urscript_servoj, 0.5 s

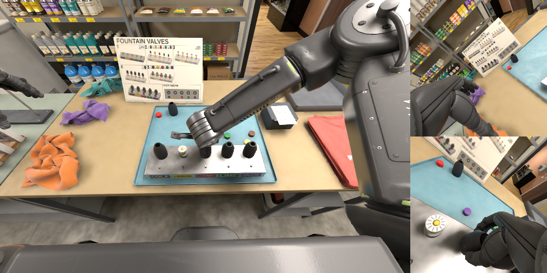R joints 116 11 -124 123 72 -68 128, 406 -7 86, -16 4 -99, 96 -23 -16, 37, tips 13 13 104, 21 63 105, 6 64 105, -8 36 47, -18 35 43. L joints 45 114 -24 123 103 -65 24, 382 403 307, 0 0 -100, -100 0 0, 81, tips 13 10 103, 18 -89 104, 3 -89 105, -11 -90 102, -24 -88 86. Torso joints 666. Base. Head -1 53. Camera 127 1 528, 60 -2 -80, -2 -100 0
servoj([2.0244, 0.1926, -2.1587, 2.1389, 1.2598, -1.1861, 2.2354]) # right
rq_move(138) # right
set_thumb([0.013, 0.013, 0.104]) # right
set_index([0.021, 0.063, 0.105]) # right
set_middle([0.006, 0.064, 0.105]) # right
set_ring([-0.008, 0.036, 0.047]) # right
set_little([-0.018, 0.035, 0.043]) # right
servoj([0.7909, 1.9838, -0.4198, 2.1554, 1.7931, -1.1400, 0.4196]) # left
rq_move(0) # left
set_thumb([0.013, 0.010, 0.103]) # left
set_index([0.018, -0.089, 0.104]) # left
set_middle([0.003, -0.089, 0.105]) # left
set_ring([-0.011, -0.090, 0.102]) # left
set_little([-0.024, -0.088, 0.086]) # left
set_torso([0.666])
set_base([0.000, 0.000, 0.0000])
set_head([-0.0244, 0.9244])

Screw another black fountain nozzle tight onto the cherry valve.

servoj([2.0690, -0.0231, -2.2068, 1.8777, 1.8360, -1.3316, 2.9308]) # right
rq_move(185) # right
set_thumb([0.014, 0.025, 0.102]) # right
set_index([0.020, 0.057, 0.104]) # right
set_middle([0.006, 0.058, 0.104]) # right
set_little([-0.018, 0.034, 0.043]) # right
servoj([0.7889, 1.9834, -0.4136, 2.1570, 1.7937, -1.1430, 0.4228]) # left
set_base([0.000, 0.000, 0.0001])
